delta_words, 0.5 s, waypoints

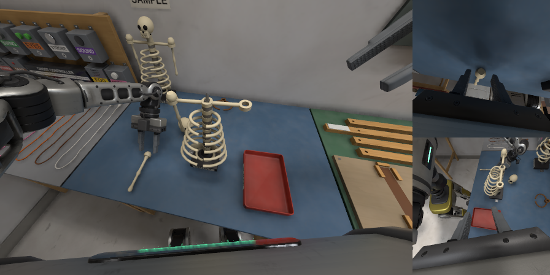R 230 92 187, -64 76 -10, -15 0 99, 46. L -218 439 280, -13 77 -63, 98 0 -21, 46. Base. Head -4 53. Camera 470, 0 80 60, 100 0 0

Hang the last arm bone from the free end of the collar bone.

R right 0 L down 12 near 3 tipaway 0 B500500500 E500500
